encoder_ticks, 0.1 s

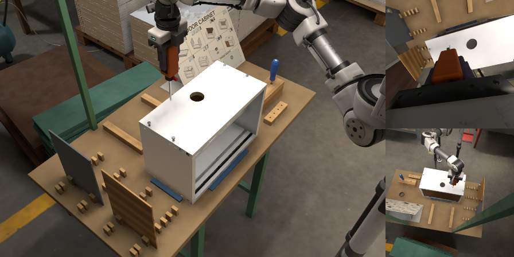R joints 24 116 -85 73 -66 101 54, 788 161 459, 1 0 -100, -3 -100 0, 42. Torso joints 671. Base. Camera 176 815 1114, 43 -54 -72, -78 -63 1
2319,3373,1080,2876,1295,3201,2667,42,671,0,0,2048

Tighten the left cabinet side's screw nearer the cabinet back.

2234,3373,1059,2824,1290,3206,2685,32,671,0,0,2048
